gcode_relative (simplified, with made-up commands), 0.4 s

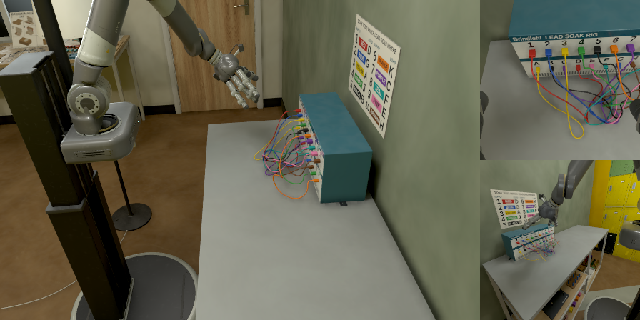R 596 252 304, 74 -4 -67, -11 -99 -7, 152, tips 0 -92 176, 30 122 159, 0 90 178, -30 124 157. Base. Camera 477 -1133 893, 3 83 -55, 100 -7 -5

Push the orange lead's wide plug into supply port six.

M2
